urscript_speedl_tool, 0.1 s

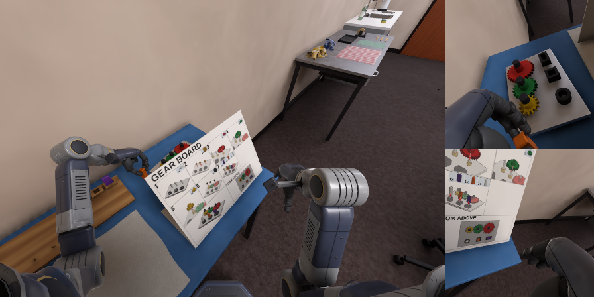R 183 467 273, 0 100 0, 0 0 100, 96, tips 15 -12 123, 21 106 124, 4 106 125, -13 107 122, -28 104 102. L -315 537 400, 19 98 -8, -37 0 -93, 12, tips 16 -34 124, 24 -61 125, 7 -60 126, -10 -43 56, -22 -42 51. Base. Head 0 46. Camera 1477, 0 72 70, 100 0 0

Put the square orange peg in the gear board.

speedl(in_tool([0.000, 0.000, 0.000, 0.00, 0.00, 0.00]), a=5) # right
rq_move(0) # right
set_thumb([0.000, 0.000, 0.000]) # right
set_index([0.000, 0.000, 0.000]) # right
set_middle([0.000, 0.000, 0.000]) # right
set_ring([0.000, 0.000, 0.000]) # right
set_little([0.000, 0.000, 0.000]) # right
speedl(in_tool([0.093, -0.140, 0.024, -0.11, 0.00, 0.44]), a=5) # left
rq_move(255) # left
set_thumb([0.000, 0.000, 0.000]) # left
set_index([0.000, 0.000, 0.000]) # left
set_middle([0.000, 0.000, 0.000]) # left
set_ring([0.000, 0.000, 0.000]) # left
set_little([0.000, 0.000, 0.000]) # left
set_base([0.000, 0.000, 0.00])
set_head([0.00, 0.00])
